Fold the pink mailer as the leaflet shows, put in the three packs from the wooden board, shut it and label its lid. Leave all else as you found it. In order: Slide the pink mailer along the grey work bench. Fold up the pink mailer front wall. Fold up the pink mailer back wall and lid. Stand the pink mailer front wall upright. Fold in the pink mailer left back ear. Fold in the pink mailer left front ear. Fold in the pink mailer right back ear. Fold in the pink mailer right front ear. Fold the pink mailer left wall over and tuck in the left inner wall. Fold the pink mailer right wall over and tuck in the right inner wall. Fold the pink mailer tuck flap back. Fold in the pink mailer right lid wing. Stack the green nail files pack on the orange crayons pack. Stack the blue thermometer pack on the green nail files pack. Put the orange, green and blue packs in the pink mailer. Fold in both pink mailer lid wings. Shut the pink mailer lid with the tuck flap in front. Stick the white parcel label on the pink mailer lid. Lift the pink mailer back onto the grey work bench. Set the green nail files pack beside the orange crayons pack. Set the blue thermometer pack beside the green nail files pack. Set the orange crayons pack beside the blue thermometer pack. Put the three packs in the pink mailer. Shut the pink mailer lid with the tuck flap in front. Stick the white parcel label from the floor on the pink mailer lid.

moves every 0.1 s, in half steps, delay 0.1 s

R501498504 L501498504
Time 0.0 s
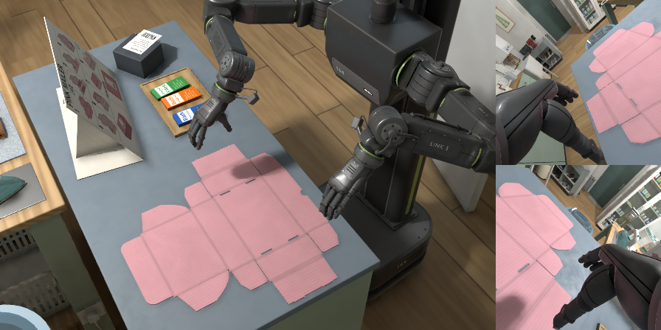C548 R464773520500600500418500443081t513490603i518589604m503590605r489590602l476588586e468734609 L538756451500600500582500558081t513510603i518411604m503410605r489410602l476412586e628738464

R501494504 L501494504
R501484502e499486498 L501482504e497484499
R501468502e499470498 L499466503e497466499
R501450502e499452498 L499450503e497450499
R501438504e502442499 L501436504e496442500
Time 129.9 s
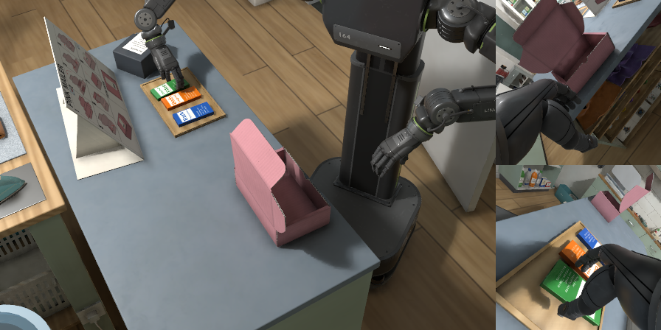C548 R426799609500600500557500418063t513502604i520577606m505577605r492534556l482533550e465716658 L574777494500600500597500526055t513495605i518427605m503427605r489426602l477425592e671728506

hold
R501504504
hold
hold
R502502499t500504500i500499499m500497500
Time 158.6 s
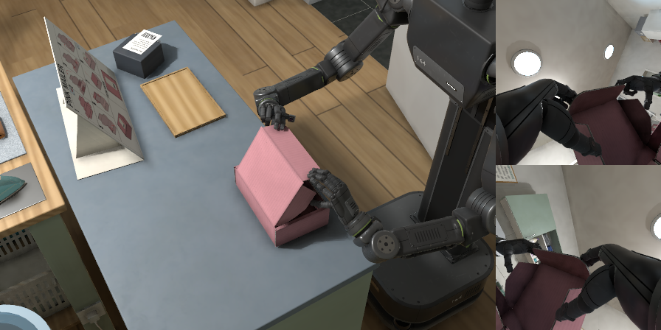C548 R503769516488518402527406479073t513497605i520583605m505582605r492534556l482533549e559785607 L526769471416518551499594466073t513503605i518418606m504418605r490418602l477418589e631783461

Rt500501500 Lt500495501i499502501m500502501r500505500l500504502
Rt500503500m500498500 Lt500490501i499505501m500504501
Rt500508501i499496501m500495500r500500498l501500499 Lm500503500
Rt500508501i500495501l501500498 L499498503t499492501
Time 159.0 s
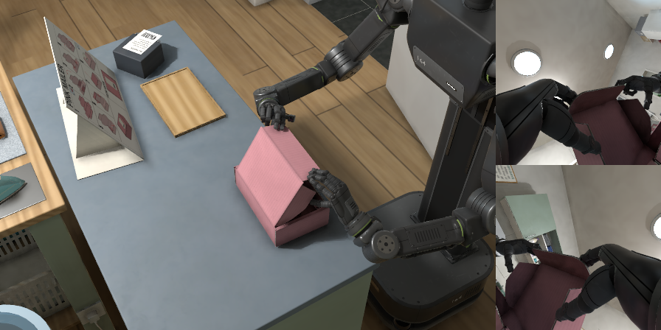C548 R503769516488518402527406479071t513498605i520582606m505581605r492534556l482533549e559785607 L526769471416518551499594466066t514499606i517420606m504420606r490422602l477421590e631783461

R503500501t500506501i500496500r500500497 Lt499496500
Rt500502500i500498500l500500498 Lt499499500i500501500r500502500l500501501
Rt500499500m500499500r500500498 Lt500502499
Rr500501498l500501499 Lt500503499i500500499r500502500
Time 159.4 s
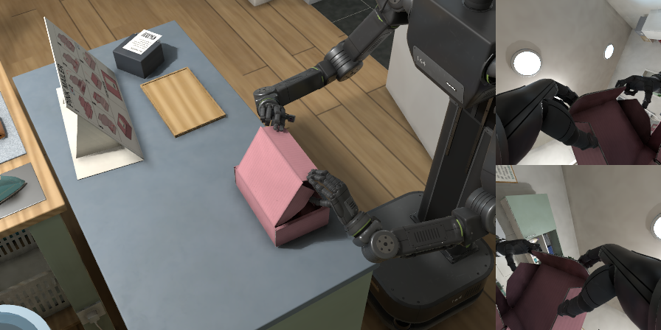C548 R503769516488518402527406479065t513502605i520580606m505579605r492533552l482533547e559785607 L526769471416518551499594466061t513495606i517421606m504421605r490424602l477423591e630783461

Rt500498500i500499500m501500500r500501499 Lt500504499i500499499l500501500
Ri500500499r500501501l500500501 Lt500504499m500498500r500494500l500495498
Rt500498499 Lt500504500i500498500
Rr500500502l500499502 Lm500498500
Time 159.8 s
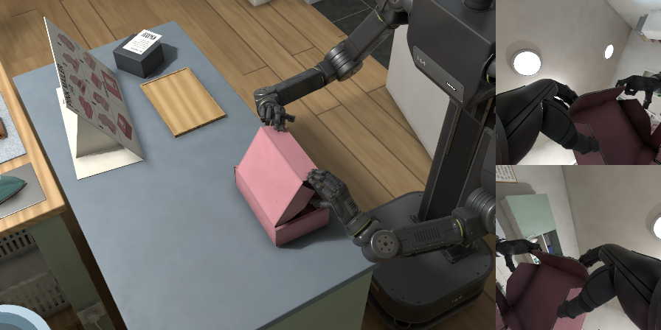C548 R504769516488518402527406479067t513500605i520580605m505580605r492534552l482534547e559785607 L526769471416518551499594466066t512499605i517421605m504420605r490421602l477420590e630783461

hold
Rt500499500i500499501 Lt500502500i500499500m500499500
Rr500500501 Lt500503499
Rl500500501
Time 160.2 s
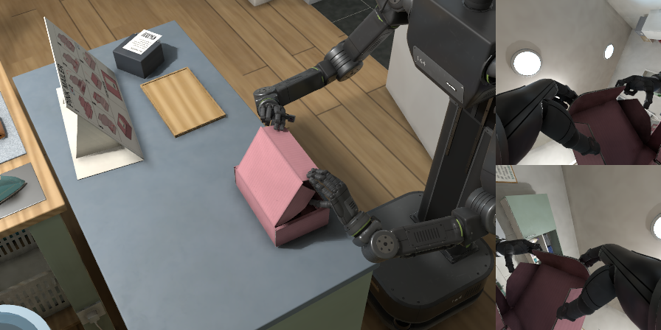C548 R503769516488518402527406479070t513499605i520581605m505580605r492534554l482533548e559785607 L526769471416518551499594466071t512502605i517419606m504419605r490418602l477418589e630783461

Ri500499500 Lt500501500
hold
Rm500499500 L503500501
R504504500496500506500 L505506502497500508500
R508512503491500516500 L508512503491500516500t501499500
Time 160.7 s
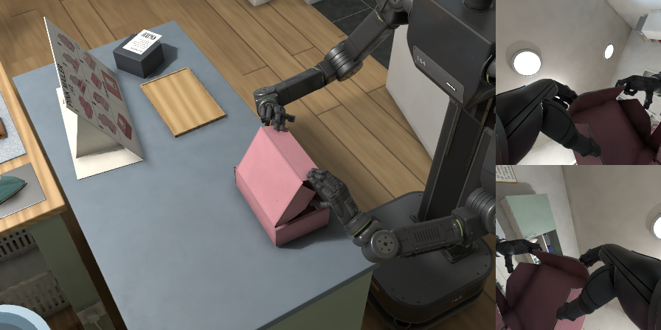C548 R504769516488518402527406480070t512498605i520581605m505580605r492534554l482533549e559785607 L526769471416518551499594466072t512504605i517418606m504419605r490418602l477418589e630783461

R511520506490498525500 L510518505487500522500
R512522508494498528500 L515522505483502522500
R513520510506498526500m500499500 L517520504476502511500
R514518514521500522500 L520518503469502497500t499500500
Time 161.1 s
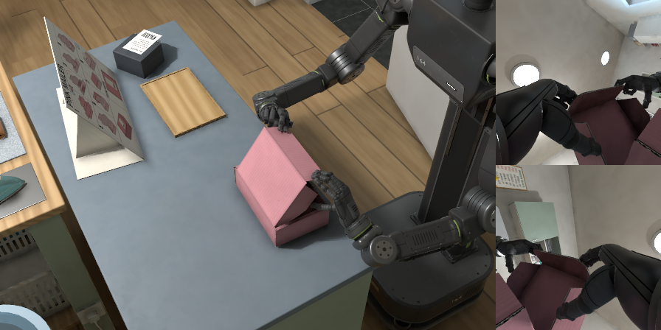C548 R505773517487512402541411483070t513498605i520582605m505581605r492534554l482533549e560786605 L528773471414512550488590457072t513503605i517418605m504419605r490418602l477418589e629784463

R514514518534500517500 L522512500464500484500
R514510518540500514500 L523510499463500476500e542472447
R510506515534500510500t500499499i500500501m500501500r500500501l501500501 L519506499472498479500
Rt500499500
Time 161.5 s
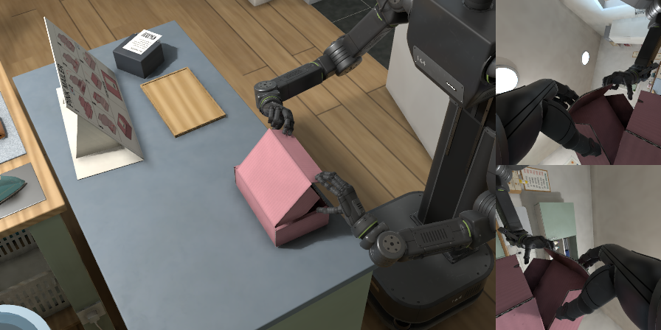C548 R507775520484531406549420466071t513498605i520582605m505581605r492534555l482533549e558783614 L531775471417531546497580440072t513503605i517418605m504419605r490418602l477418589e636781456

L506502500494500496500
R503500501503500501500i501498500
hold
Ri501497500 Li501501500
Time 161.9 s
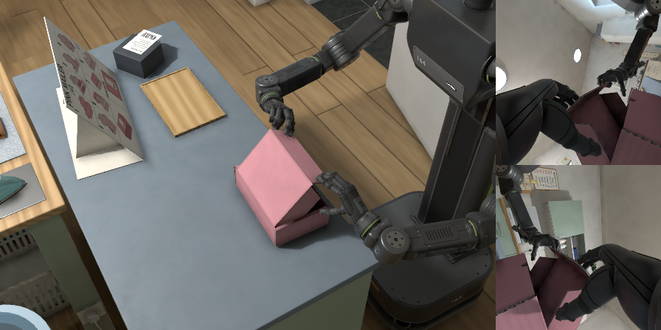C548 R507776520484534407550422463073t513497605i520583605m505582605r492534555l483533550e557782615 L532776471417534545499578438072t513503605i517418605m504418605r490418602l477418589e637780455

R498492507t500503500i501500500m500496500
R492470529t500509500i500501500m500490500e489482526
R487450544506502498500t500511500m500488500 Li500501500
R490444540517506489500t500511500m500488500 L501498502i500502500
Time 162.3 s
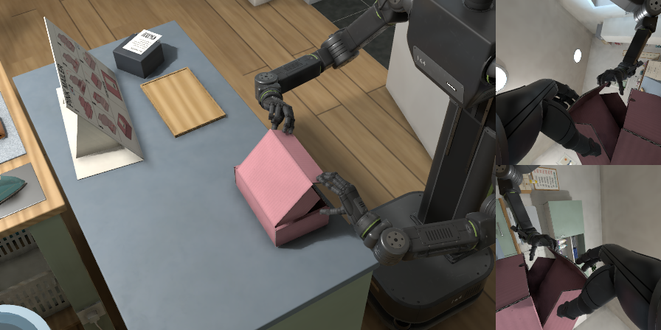C548 R506772524484535408549422461061t513505605i520583605m505574605r492534555l483533550e556779619 L532776471417534545498578438073t513503605i518417605m504418605r490418602l477418589e637780455

R498452527528510483500t500501500i500497500m500499500
R502462512534514476500t500505500i500491501m500498500r500500499l500500499
R506468504536514475500t500501500i500497500m500497500r500499500l499500500
R507470502536514475500t500503500i500494500l499500500 Li500502501
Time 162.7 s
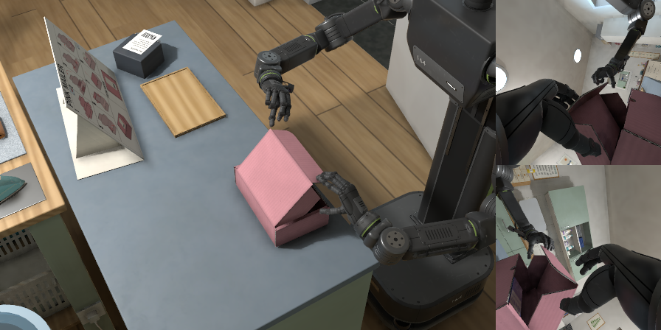C548 R506766527483553417537425444050t513510605i520577606m505569605r492534555l482533550e551770630 L532776471417534545498578438073t513503605i518418605m504418605r490418602l477418589e636780455

R507470502537514475500t500502500i500491500l500500501
R507472502537514475500i500489500l501500500 Li500503501
R507472502537514475500t500504500i499500500m500497500
R507472502537514475500t500499500i500501500m500499500
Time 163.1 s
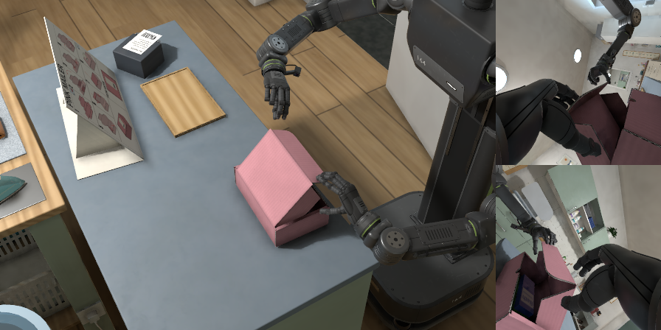C548 R507762528487572432521435427042t513513605i520569606m505565605r492533555l482533550e543756636 L532776471417534545498579438073t513503605i518418605m504418605r490418602l477418589e636780455

R505472502537516475500t500500499i500499500
R504472500537516475500t500506499i500493499m500498499r500501499l500500499
R504472499537518475500t500501500i500499500m500501500r500501500l500500501 Li500503500
R507476491534522476500t500499500i500498500l500500501
